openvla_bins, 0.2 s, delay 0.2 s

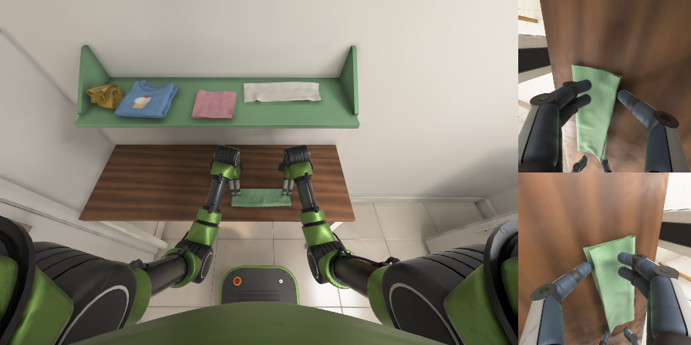R 118 73 872, -7 78 62, -5 62 -78, 37, tips 0 -28 145, 12 26 146, -12 27 147. L -99 74 872, 7 78 62, -4 -62 78, 37, tips 0 28 145, 12 -27 146, -12 -27 146. Base. Camera 1616, 0 -52 -85

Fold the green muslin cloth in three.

126 127 117 140 128 128 76 128 128 128 128 128 128 128 128 128 129 127 116 140 128 128 75 128 128 128 128 128 128 128 128 128 128 128 128
